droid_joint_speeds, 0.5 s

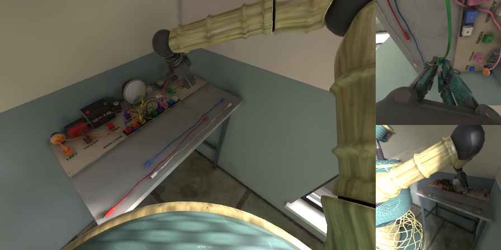R joints 120 15 64 99 -89 -86 -40, 772 18 163, 35 -35 -87, 86 49 15, 11. Torso joints 568. Base. Camera 129 2 566, 68 2 -73, 3 -100 0

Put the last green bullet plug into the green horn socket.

[-0.19, 0.06, 0.22, -0.37, 0.31, 0.20, 0.01, 1.00, 0.002, 0.000, 0.000, 0.000]
